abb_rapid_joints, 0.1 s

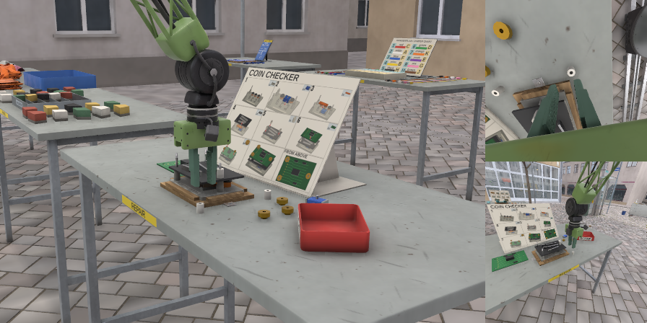R joints 3 37 110 0 33 -93, 803 -33 907, 0 0 -100, -100 -1 0, 28. Torso joints 603. Base. Camera 264 -1069 1245, 51 83 -24, 85 -52 0
MoveAbsJ [2.5,37.0,109.6,0.0,33.5,-92.9], vmax, fine, tool0;
g_MoveTo 27.8;
Set_torso [602.8];
Set_base [0.0,0.0,0.0];

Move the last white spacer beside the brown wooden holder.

MoveAbsJ [1.0,36.8,104.9,0.0,38.5,-91.5], vmax, fine, tool0;
Set_base [-0.1,0.0,0.0];
